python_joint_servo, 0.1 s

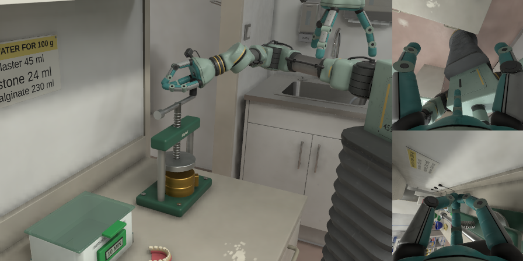R joints 92 73 -84 116 50 -55 -103, 624 -385 329, 95 4 -30, -30 -1 -96, 0, tips 0 -6 145, 1 4 146, -8 0 147. L joints 140 5 -84 83 -87 129 -49, 310 -50 485, 0 0 -100, 0 -100 0, 142, tips 0 82 147, 71 -41 147, -71 -41 147. Torso joints 442. Camera 950 769 643, -32 -88 -36, -94 33 4
right.servo_j([1.612, 1.280, -1.472, 2.026, 0.869, -0.954, -1.793])
right.gripper.move(0.000)
right.move_thumb(0.000, -0.006, 0.145)
right.move_index(0.001, 0.004, 0.146)
right.move_middle(-0.008, 0.000, 0.147)
left.servo_j([2.439, 0.083, -1.460, 1.455, -1.517, 2.247, -0.848])
left.gripper.move(0.142)
left.move_thumb(0.000, 0.082, 0.147)
left.move_index(0.071, -0.041, 0.147)
left.move_middle(-0.071, -0.041, 0.147)
torso.move(0.442)

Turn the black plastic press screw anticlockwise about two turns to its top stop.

right.servo_j([1.623, 1.272, -1.494, 1.992, 0.857, -0.922, -1.809])
right.gripper.move(0.012)
right.move_thumb(0.000, 0.004, 0.138)
right.move_index(-0.013, -0.007, 0.134)
right.move_middle(0.012, -0.006, 0.134)
left.servo_j([2.436, 0.081, -1.463, 1.452, -1.518, 2.246, -0.850])
